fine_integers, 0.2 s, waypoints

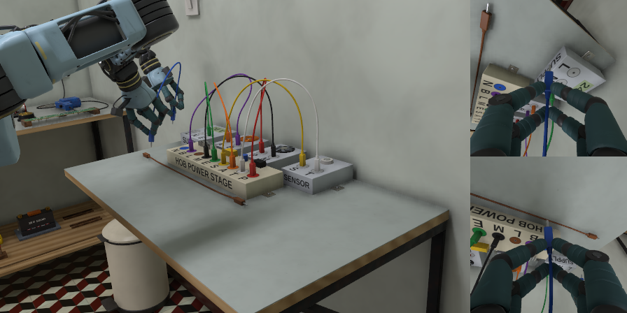R 479 126 929, 42 18 -89, -40 92 0, 4, tips 18 -9 129, 19 11 130, -19 5 128, -19 -4 128. L 635 292 928, 28 -36 -89, 83 56 3, 4, tips 18 9 129, 19 -11 130, -19 -4 128, -19 5 128. Base. Camera -4 -941 1199, 54 78 -30, 81 -58 -7
47866,12633,92949,-5446,26194,1328,424,1842,-924,12900,1857,1120,13037,-1857,512,12764,-1857,-405,12757,63450,29230,92797,12759,23790,-2676,419,1832,940,12892,1857,-1099,13035,-1857,-397,12760,-1857,520,12765,0,0,0

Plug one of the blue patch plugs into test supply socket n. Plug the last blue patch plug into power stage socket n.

50557,13811,92454,-4372,25305,1257,0,1846,1830,11055,1857,-3271,9239,-1857,-3050,9667,-1857,3115,9565,64944,28561,92437,10018,23772,-2667,0,1837,-1864,11086,1857,3296,9235,-1857,3141,9577,-1857,-3045,9640,-8,1,-1
